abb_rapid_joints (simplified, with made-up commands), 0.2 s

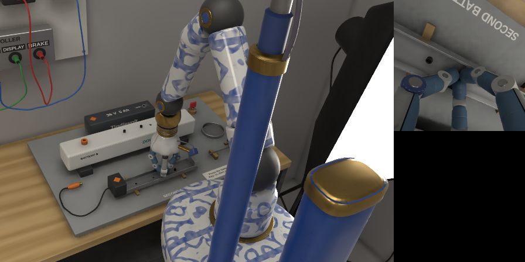R joints -1 30 7 133 -11 18 -75, 386 43 866, -1 0 -100, -4 100 0, 3, tips 0 -9 146, 8 5 146, -8 5 146. Torso joints 582. Base. Camera -475 548 1797, 65 -46 -61, -50 -86 11
MoveAbsJ [-0.8,30.2,7.2,132.8,-11.1,17.9,-74.8], v10, fine, tool0;
g_MoveTo 2.8;
Set_thumb [0.0,-9.3,146.4];
Set_index [8.0,4.6,145.8];
Set_middle [-8.3,4.9,146.5];
Set_torso [581.9];
Set_base [0.0,0.0,0.0];

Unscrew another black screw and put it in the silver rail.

MoveAbsJ [-0.9,30.2,7.1,132.8,-11.1,17.8,-74.8], v10, fine, tool0;
g_MoveTo 0.0;
Set_thumb [0.0,-3.7,144.1];
Set_index [1.5,1.6,142.1];
Set_middle [-1.7,1.7,143.3];
Set_base [-0.1,0.1,0.0];
